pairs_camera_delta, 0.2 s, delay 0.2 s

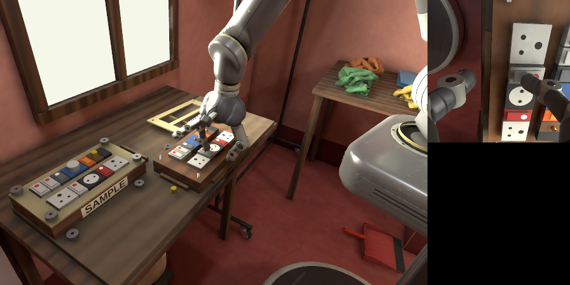R 13 19 792, -10 81 58, -85 -37 37, 53, tips 0 -40 176, 30 123 158, 0 37 178, -30 120 161. Camera 566, 7 -82 -57

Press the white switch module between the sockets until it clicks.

position x=-2 y=+20 z=+14 grip=+2 thumb thumb_x=+0 thumb_y=+1 thumb_z=+0 index index_x=+0 index_y=+1 index_z=-1 middle middle_x=+0 middle_y=+2 middle_z=+1 ring ring_x=+0 ring_y=+3 ring_z=-3
